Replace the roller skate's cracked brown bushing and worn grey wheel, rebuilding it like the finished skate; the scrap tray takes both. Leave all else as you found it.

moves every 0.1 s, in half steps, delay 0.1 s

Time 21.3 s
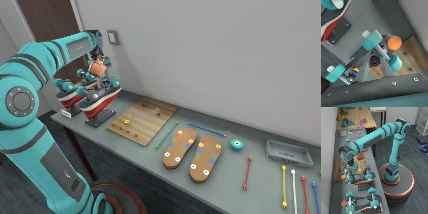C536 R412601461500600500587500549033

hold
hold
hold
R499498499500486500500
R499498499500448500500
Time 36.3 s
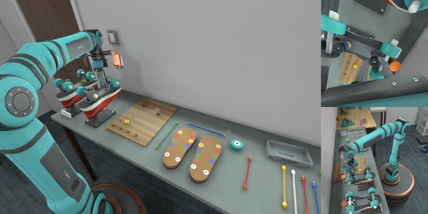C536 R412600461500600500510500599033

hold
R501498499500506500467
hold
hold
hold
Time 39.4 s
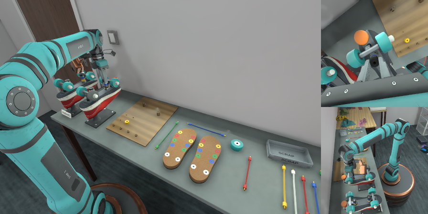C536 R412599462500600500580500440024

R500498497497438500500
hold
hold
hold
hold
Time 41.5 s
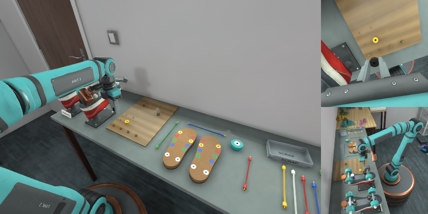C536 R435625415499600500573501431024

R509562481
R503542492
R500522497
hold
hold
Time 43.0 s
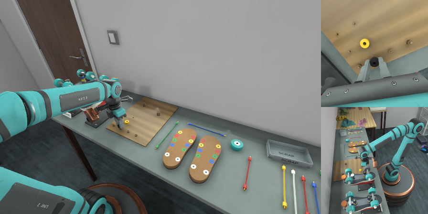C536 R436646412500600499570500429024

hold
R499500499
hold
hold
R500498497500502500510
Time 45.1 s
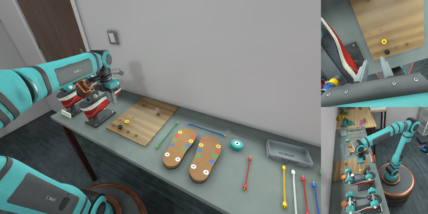C536 R427612431500600500581500442034

R448410603500482500500
R446418607
R445424611
R448442606
R454468592
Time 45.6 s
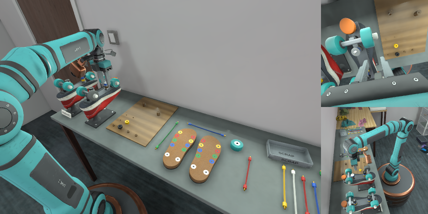C536 R416595452501600499586499448034

R465504568
R479534539
R492552515
R500558503
R501546499
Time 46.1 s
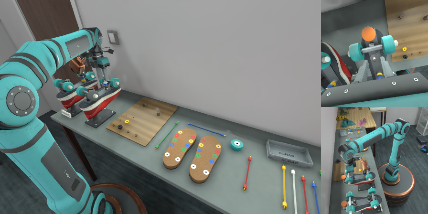C536 R412601462500600500586499448034

R500528497
hold
hold
R500498497500500500466
hold
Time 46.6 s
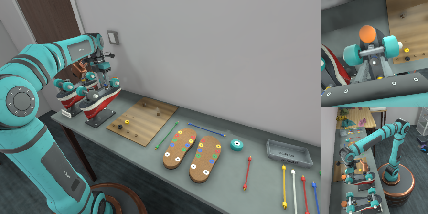C536 R412604461500600500586500448033

hold
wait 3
R501484499
R501466499
R501444499
R502432493
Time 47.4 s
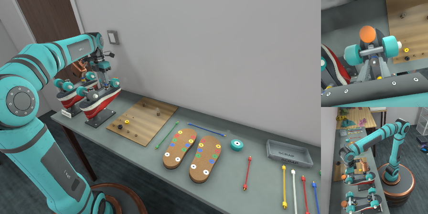C536 R412602462500600500586500448026

R517442471
R533462442500504500500
R553494413500508500500
R563522395500512500500
R568544388500512500500
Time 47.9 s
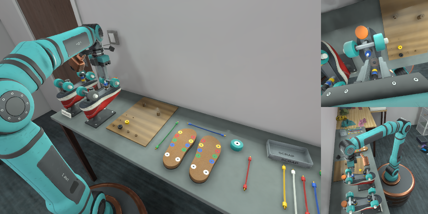C536 R417594453500600500584500446026

R569556387500514500500
R568562388500514500500
R568568391499514499500
R565572393499514499500
R562578396499514499500
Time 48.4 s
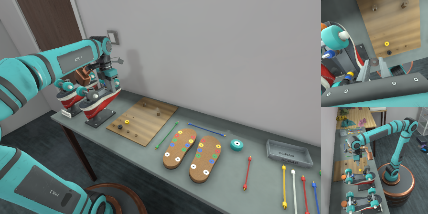C536 R431606430499600500579500439026

R562582399499516499500
R559586402499516499500
R556592410499514499500
R548596420500512500500
R535592440501510499500
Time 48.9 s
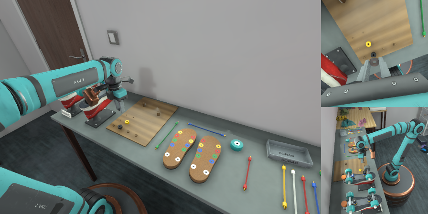C536 R443624410499600500572500431026

R521582461
R511560482
R505540493
R500520497
R500508497
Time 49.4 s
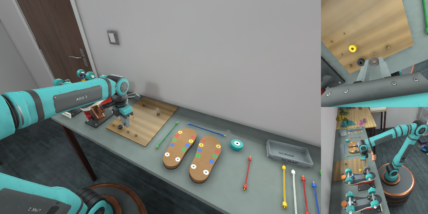C536 R447638404500600500570500428026

hold
hold
hold
R499512499
R500526500
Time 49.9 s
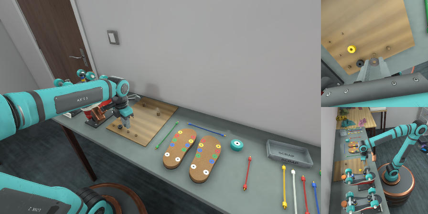C536 R447639404500600500570500428026

R500540500
R500546500
R499544499
R499538499
R499522499
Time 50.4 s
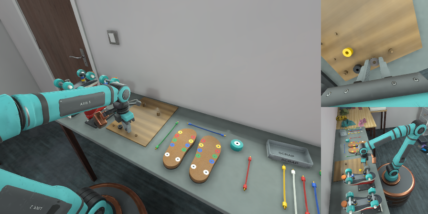C536 R447648404500600500570500428026

hold
hold
hold
R500498497500500500510
R500498497500500500508
hold
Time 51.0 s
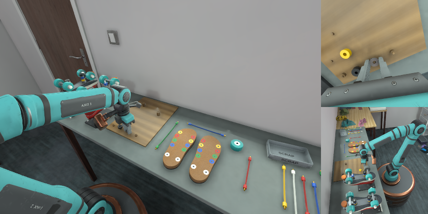C536 R447649404500600500570500428035

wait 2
R499490499
R499480499
R499462499
R499448501
R491424514500498500500
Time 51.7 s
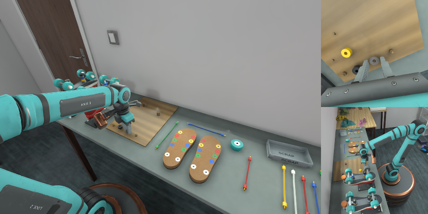C536 R447646404500600500570500428034

R481404529500496500500
R467392550500492500500
R458390566500490500496
R450396579500486500500
R444402587500486500500
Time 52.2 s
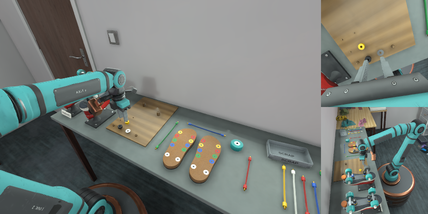C536 R442627412500600500573500431030

R440406591500486500500
R438410595500486500500
R437414597501486501500
R437418600501486501500
R435422601501486501500
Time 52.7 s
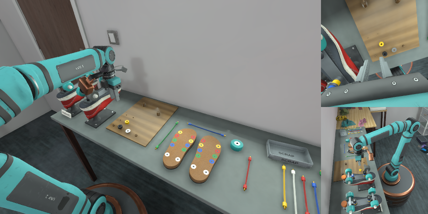C536 R430608432501600500579499439030

R434426602500486500500
R432432606500486500500
R432440606501486501500
R438462595501490501500
R450488579501492501500
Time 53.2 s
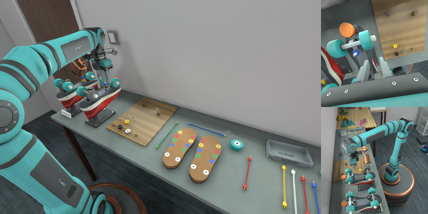C536 R417594453501600500585499447030

R467518550
R484536523
R494548505
R500550497
R500548497
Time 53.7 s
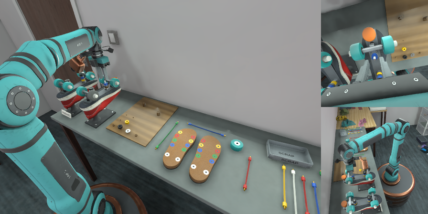C536 R412599462500600500586500449030

R501542499
R501528499
hold
R500502497
R500498497500500500470
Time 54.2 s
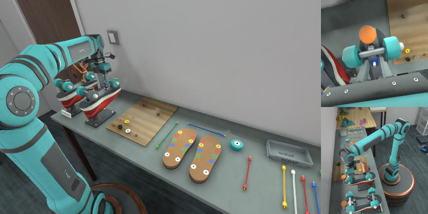C536 R412606462500600500586500449030

hold
hold
hold
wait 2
R500478497
R500458497
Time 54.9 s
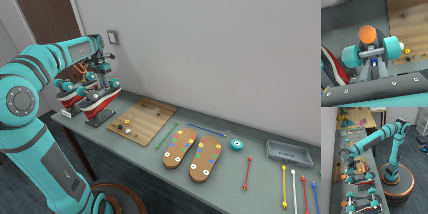C536 R412606462500600500586500449020

R500432497
R503420494
R515422478500504500500
R533436453500510500500
R557468423500520500500
